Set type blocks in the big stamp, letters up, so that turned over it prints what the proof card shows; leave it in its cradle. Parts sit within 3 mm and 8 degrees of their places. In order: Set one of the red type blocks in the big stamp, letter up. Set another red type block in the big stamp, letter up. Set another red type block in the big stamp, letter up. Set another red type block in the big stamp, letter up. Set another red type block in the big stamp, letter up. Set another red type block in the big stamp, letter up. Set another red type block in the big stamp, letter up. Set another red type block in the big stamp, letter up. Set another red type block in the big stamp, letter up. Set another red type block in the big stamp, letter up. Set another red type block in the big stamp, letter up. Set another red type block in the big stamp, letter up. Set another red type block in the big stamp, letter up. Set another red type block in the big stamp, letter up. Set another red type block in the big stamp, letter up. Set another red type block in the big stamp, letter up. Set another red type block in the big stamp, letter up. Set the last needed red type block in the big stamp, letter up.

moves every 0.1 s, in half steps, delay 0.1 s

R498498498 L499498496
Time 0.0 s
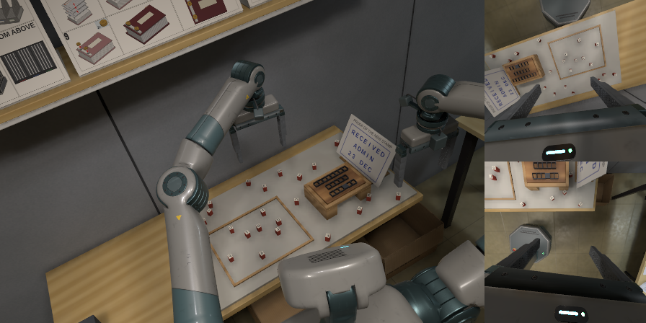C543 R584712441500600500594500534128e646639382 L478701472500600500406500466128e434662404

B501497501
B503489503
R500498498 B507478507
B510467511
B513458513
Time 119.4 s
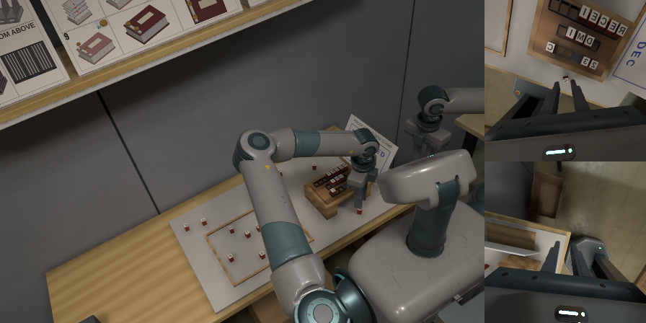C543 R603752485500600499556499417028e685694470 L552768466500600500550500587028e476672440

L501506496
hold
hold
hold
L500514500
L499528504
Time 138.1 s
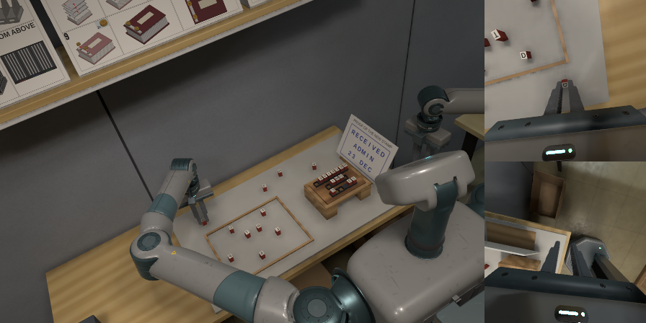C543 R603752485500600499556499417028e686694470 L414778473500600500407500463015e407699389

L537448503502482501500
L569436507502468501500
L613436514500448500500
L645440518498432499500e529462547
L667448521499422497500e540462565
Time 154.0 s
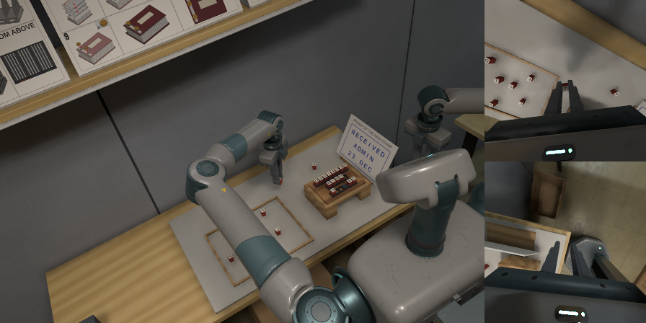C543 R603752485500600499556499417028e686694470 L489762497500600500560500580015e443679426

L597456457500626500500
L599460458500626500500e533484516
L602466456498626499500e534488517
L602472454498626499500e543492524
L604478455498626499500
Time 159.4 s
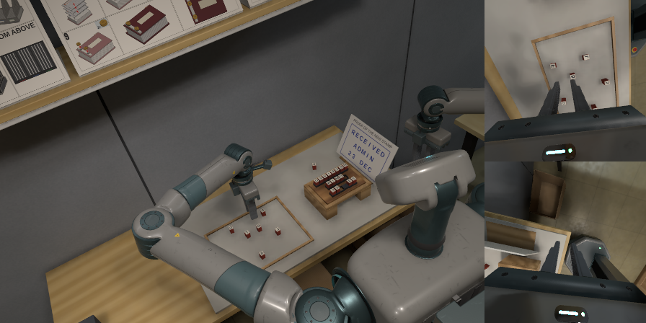C543 R603752485500600499556499417028e686694470 L454765463500600500538500407028e410687391

L398530477
L435526486
L467516492
L485508495
hold
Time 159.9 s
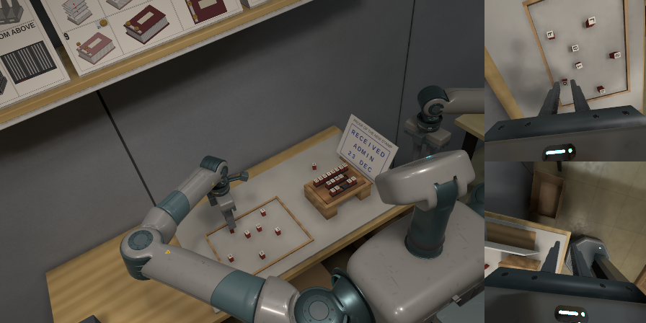C543 R603752485500600499556499417028e686694470 L441770461500600500536500407028e405691384

hold
hold
hold
L502514501502502501500
L504530501502504501500
L504540501
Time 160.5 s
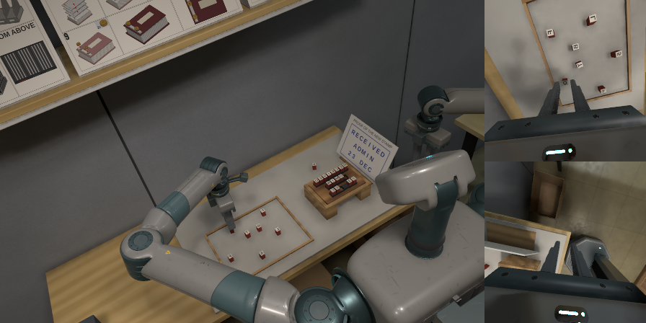C543 R603752485500600499556499417028e686694470 L441772461500600500535500406028e405692384

L502542501e503518509
L500530500
L499520497
hold
L499504497500500500481
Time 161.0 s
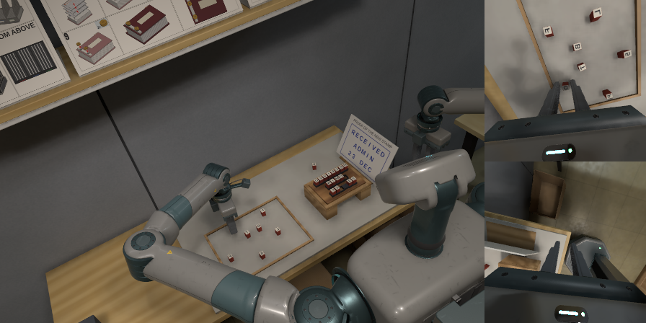C543 R603752485500600499556499417028e686694470 L441778461500600500534500406028e406694385

L501500498
hold
hold
L501496498
L503484499
L509468499
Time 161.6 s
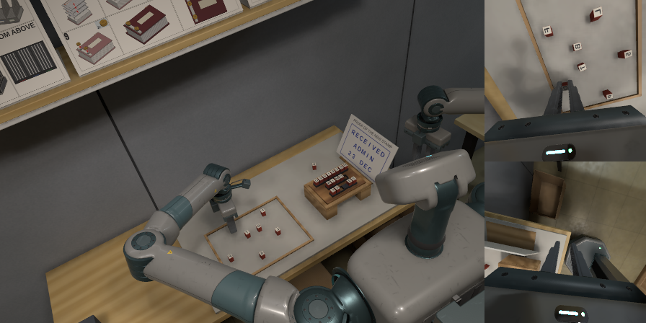C543 R603752485500600499556499417028e686694470 L441778461500600500534500406015e406694385

L532450504
L564438510500498500500
L605436520500496500500
L636440526500494500500e548464580
L657446528498492499500e563462595
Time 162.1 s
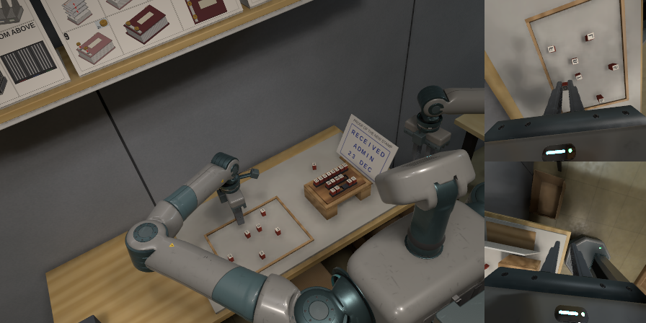C543 R603752485500600499556499417028e686694470 L455767464499600500536500407015e410689392

L667448529500492500500
L671450530501492498500
L671450530501492498500
L671452530501492498500
L671452530501492498500e611464600
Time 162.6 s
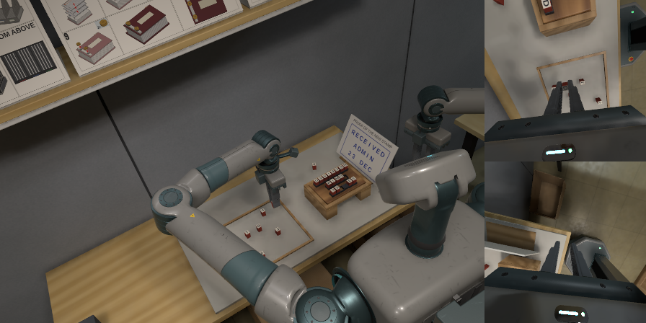C543 R603752485500600499556499417028e686694470 L488757471499600500541500409015e426682412

L671454530500492500500
L671458530500492500500
L673470529501492498500
L671482530501494498500
L653500527501494498500
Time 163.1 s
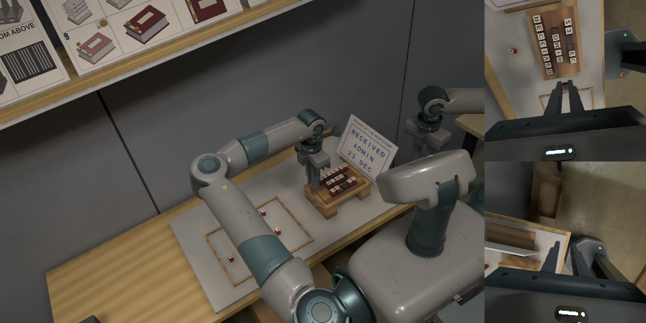C543 R603752485500600499556499417028e686694470 L522750477499600499546500411015e451676431

L628518521
L588532513503496499500
L550538507
L521532500
L507522498
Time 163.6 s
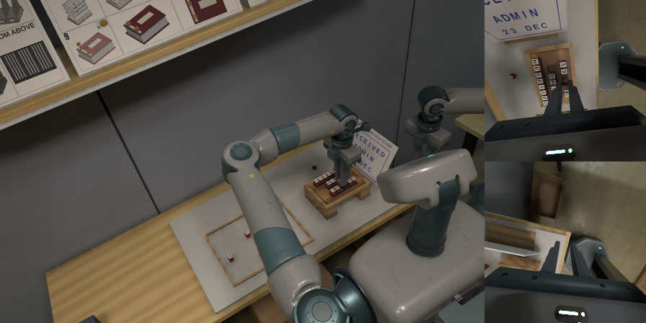C543 R603752485500600499556499417028e685694470 L539756481500600500548500412015e466679438

hold
hold
hold
hold
hold
L497500497
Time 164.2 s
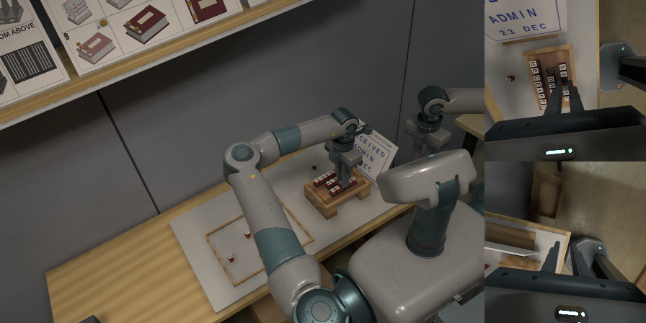C543 R603752485500600499556499417028e686694470 L539757481500600500548500412015e466680438

L495500496
L495504496
L497506495
L497510495
L499510496
L499512497
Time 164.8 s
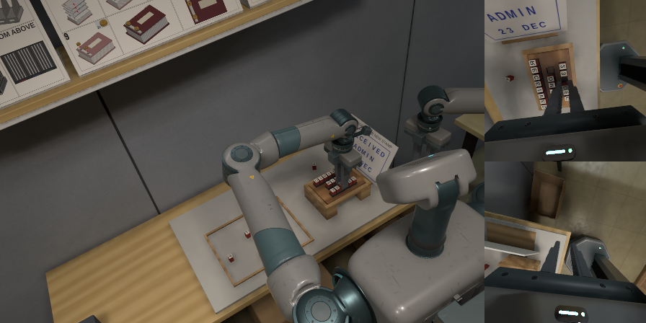C543 R603752485500600499556499417028e686694470 L539759480500600500548500412015e465681438

L499512497
hold
hold
hold
L499502497500500500514
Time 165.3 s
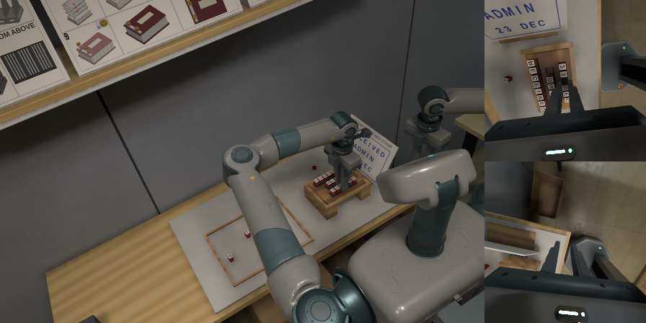C543 R603752485500600499556499417028e686694470 L539760480500600500548500412015e465682438

L499502497500500500507
hold
hold
L501494498
L501482496
L501468498500498500500
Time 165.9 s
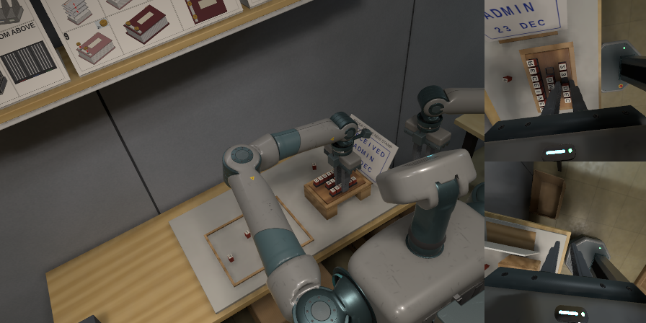C543 R603752485500600499556499417028e686694470 L539761480500600500548500412022e465682438

L497462501500492500500
L493464508500480500500
L485470527500454500500
L477478545500424500500
L470488562500398500500
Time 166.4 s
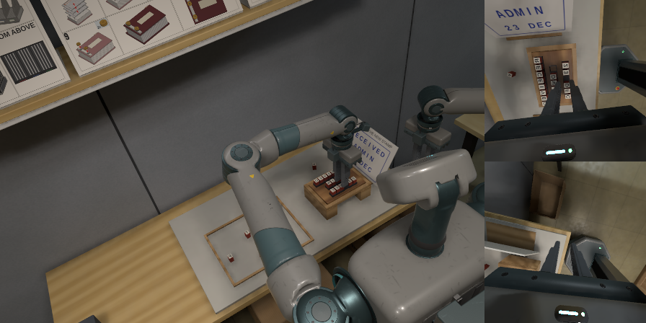C543 R603752485500600499556499417028e686694470 L538755483500600500561500420022e466678438

L465498571502380501503
L463502577502372501500e527494508
L463506577502368501500
L463510579502366501500
L463516577502366501500
